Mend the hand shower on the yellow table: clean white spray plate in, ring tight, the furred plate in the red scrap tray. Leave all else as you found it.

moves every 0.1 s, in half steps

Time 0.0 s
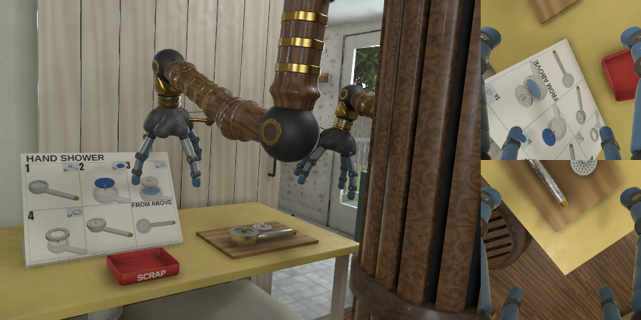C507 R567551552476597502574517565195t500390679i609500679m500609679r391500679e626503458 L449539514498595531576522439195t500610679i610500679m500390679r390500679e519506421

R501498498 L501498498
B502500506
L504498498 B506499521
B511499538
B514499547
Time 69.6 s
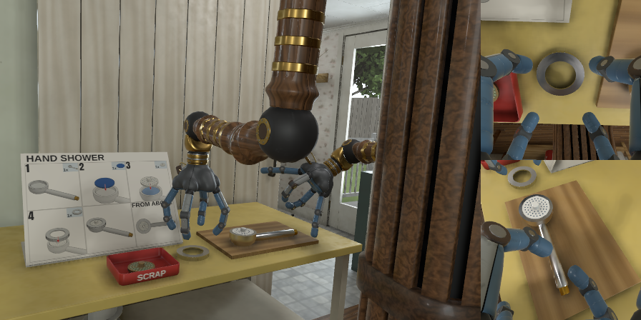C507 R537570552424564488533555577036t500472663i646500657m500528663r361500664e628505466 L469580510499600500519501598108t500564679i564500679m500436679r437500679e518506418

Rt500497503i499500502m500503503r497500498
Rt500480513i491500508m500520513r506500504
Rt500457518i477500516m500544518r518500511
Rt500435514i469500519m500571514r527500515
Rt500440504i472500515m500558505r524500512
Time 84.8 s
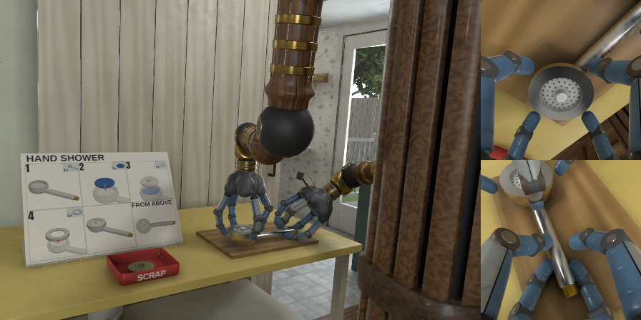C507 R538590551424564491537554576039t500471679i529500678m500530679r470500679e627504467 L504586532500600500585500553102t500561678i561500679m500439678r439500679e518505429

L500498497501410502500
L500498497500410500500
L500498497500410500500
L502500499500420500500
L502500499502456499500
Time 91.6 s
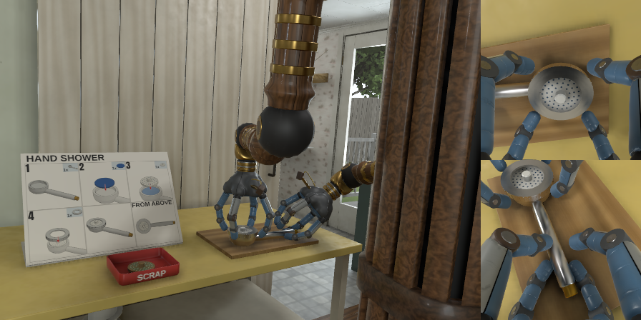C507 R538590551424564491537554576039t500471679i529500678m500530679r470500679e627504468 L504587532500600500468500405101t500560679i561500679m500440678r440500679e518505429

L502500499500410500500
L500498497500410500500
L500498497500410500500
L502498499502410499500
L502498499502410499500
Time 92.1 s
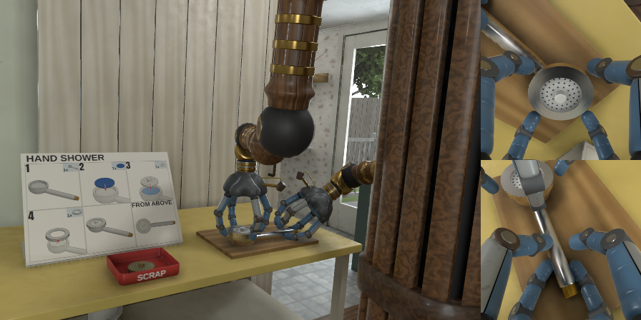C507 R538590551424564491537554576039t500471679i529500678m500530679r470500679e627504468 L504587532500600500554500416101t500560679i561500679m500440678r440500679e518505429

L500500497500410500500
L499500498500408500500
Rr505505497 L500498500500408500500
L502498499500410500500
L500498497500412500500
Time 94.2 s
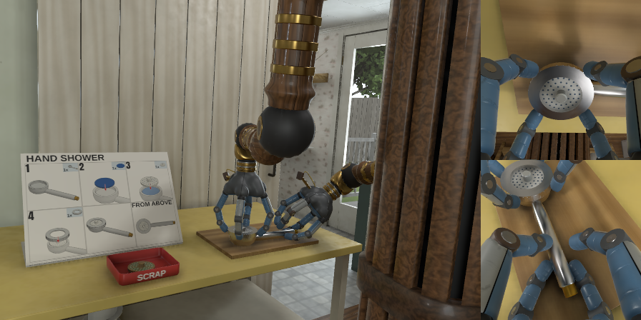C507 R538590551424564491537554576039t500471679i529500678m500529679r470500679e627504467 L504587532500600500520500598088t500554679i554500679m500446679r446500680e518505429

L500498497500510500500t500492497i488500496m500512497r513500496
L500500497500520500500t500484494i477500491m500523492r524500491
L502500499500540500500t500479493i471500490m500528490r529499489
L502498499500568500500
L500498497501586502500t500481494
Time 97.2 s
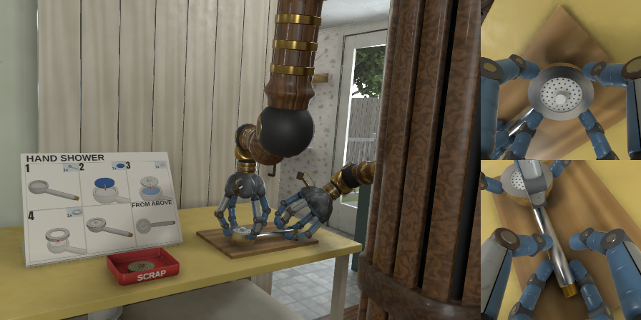C507 R538590551424564491537554576039t500471679i529500678m500529679r470500679e627504468 L504587532500600500411500454085t500553678i553500678m500448678r448500678e518505429

L500500497500534500500
L500498497502536499500
L500498497502536499500
L500500497500536500500
Rm495496498 L500500497500536500500
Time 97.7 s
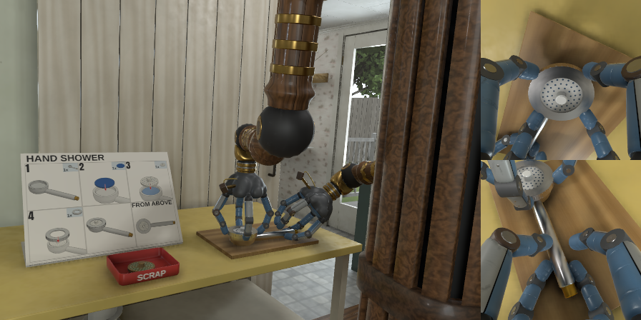C507 R538590551424564491537554576039t500471679i529500678m500530678r471500679e627504468 L504587532500600500401500487085t500553678i552499678m498448678r447502678e518505429

L502498499500536500500i474504491m503527490r529499490
L502500499500538500500
Rm495496499 L502500496500534500500
L502498496500524500500i475506491m505526491r529497490
L502498496500516500500
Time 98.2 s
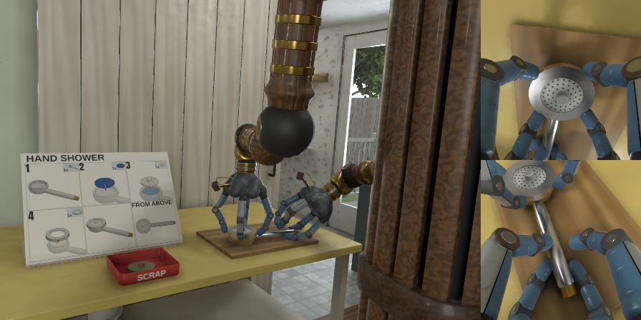C507 R538590551424564491537554575038t500471679i529500678m499529678r470499679e627504467 L503587532500600501401500513085t500553678i551499678m497448678r446502678e518505429

Rr506506497 L502500496499514498500
Rm496497499 L503500495499516498500i475507492m507526491r529496490
R502498499500500500500m497498499 L502498499501496502500
R500498500r507508497 Li476509492m509526491r530493490
hold
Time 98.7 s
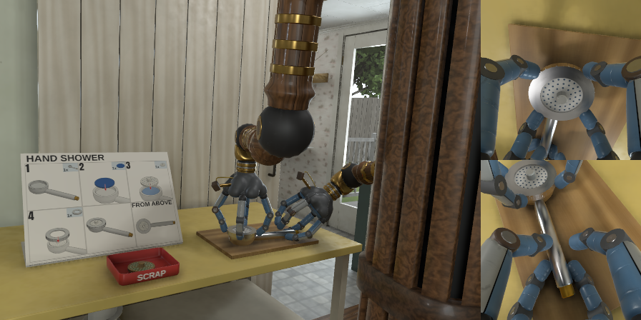C507 R538590550424564490537555575037t500471679i529500678m499528678r469499679e627504467 L503587533499600501401499512085t500553678i552501678m499448678r447501678e518505429

Rm498499500
Rr508508497
L500498497500500500500
Rm498500500r508509497
Rm498500500
Li474506491m504526491r529498490
R498498501t500496500i504500501m498504500r504508497 Lt500487497i482504495m503518495r519498495
R496496501t500490500i510500501m498511500r497508497 L502498496500506500500t500497499i496501499m501504499r505500499
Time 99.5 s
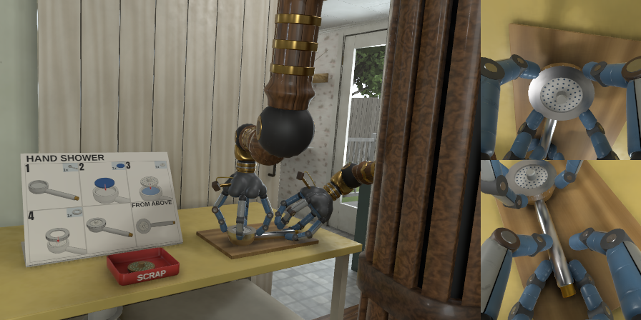C507 R538590550424564490537555575039t500470679i529500678m500529679r470500679e627504467 L503587533499600501401499510085t500553678i552501678m499448678r447501678e518505429

R493494501t500487500i513500500m498517499r491508497 L502498496499508498500t500501500i501500500m500499500r499500500
R496494501i511500500m498518500r489506498 Lt500501500i501501500m501499500r499499500
R497494500m499516501r489504499 L503492497t500501500i502501500m502498500r499498500
R500494500m499513501r491503500 L503472497t500502500i503501500m501498500r499498500
R502492499m500511502r492502501 L502454496503500500500t500507500i508500500m501492500r494499500
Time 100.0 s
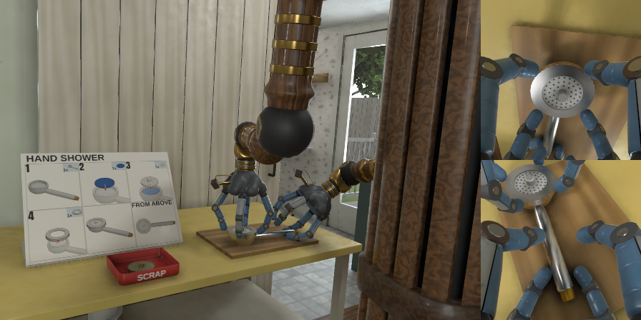C507 R537588551424565491537554575067t500457679i543500679m499544677r459506676e627504467 L503584532500600501401500514091t500556678i554501678m500445678r444500679e518505429

R503486497m500508502r494501502 L500446494506500500500t500510500i511499500m500489500r491500500
R503480497m500505502 L498446489510500502500
R502472499m501497501r501494502 L494450478521500503500
R503470497m501492500r503493502 L494454468530500503500
R503466497m501492500 L492460457532500504500r499500500
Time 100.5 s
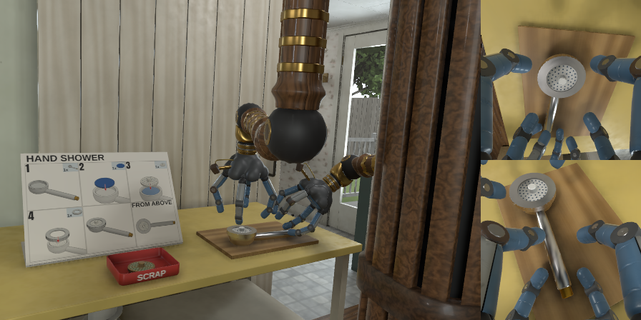C507 R537583551424565491537554575072t500457679i543500679m500549679r455503678e629505465 L502570528498599516401496514111t500566678i565500678m500435678r435500679e522506414

R504462499 L489466451534500505500
R503456500m500497500 L488474447534500505500
R502454499r501499500 L487478445534498505500
R502456499 L487480445535498504500
R502460499 L488482447535500504500
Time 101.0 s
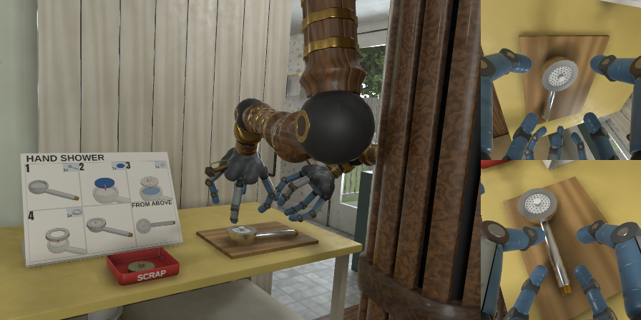C507 R538571551424565491537554575066t500457679i543500679m500543679r457500679e631505462 L499563515494589546401488511111t500566678i565500678m500435678r435500679e531500382

R500462500 L488484450535500504500
R500466497 L489484454535498504500
R502472499 L491486460536498505500
R500474500 L493490464534500505500
R500478500 L493492471524500503500
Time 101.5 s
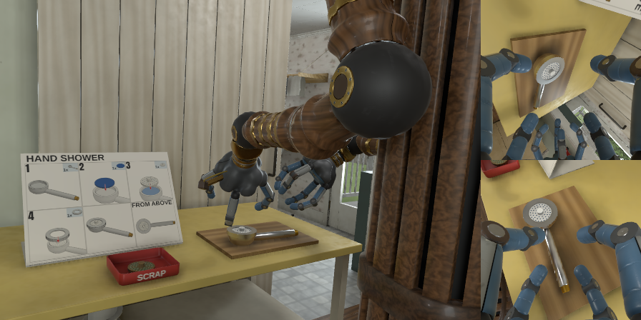C507 R538562551424565491537554575066t500457679i543500679m500543679r457500679e632505462 L496558504491570571402481507111t500566678i565500678m500435678r435500679e535489357

R500484500 L494494478514498501500
L496498490507498502500
L502500496
hold
R502498496
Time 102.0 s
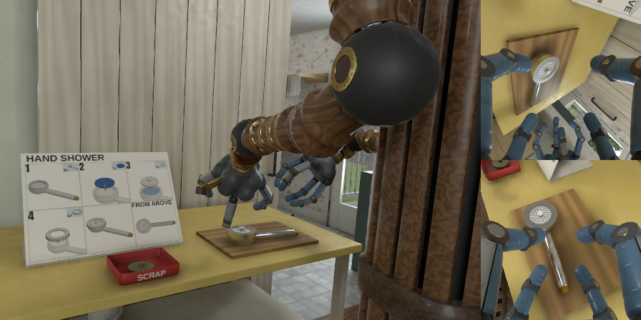C507 R538560551424565491537554575066t500457679i543500679m500543679r457500679e631505462 L495557502490565575402480505111t500566678i565500678m500435678r435500679e534486353

L502498499
R500498497
hold
R500498497
hold
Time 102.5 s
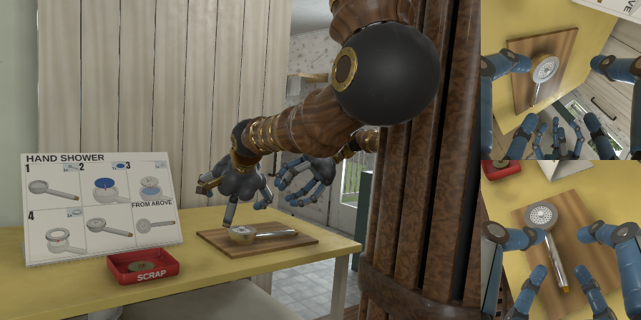C507 R538560551424564491537554575066t500457679i543500679m500543679r457500679e632505461 L495557502490565576402480504111t500566678i565500678m500435678r435500679e534486353

hold
hold
hold
hold
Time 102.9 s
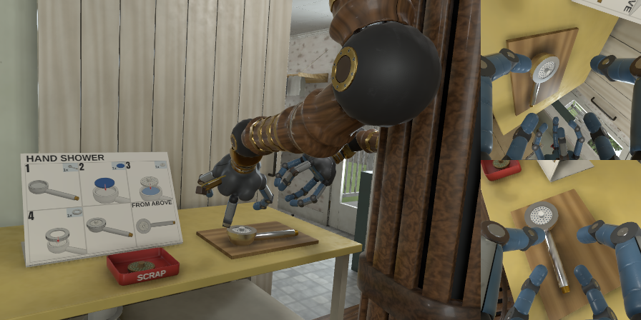C507 R538560550424564491537554575066t500457679i543500679m500543679r457500679e632505461 L495557502490565575402480504111t500566678i565500678m500435678r435500679e534486353

hold
hold
hold
R502498499
done
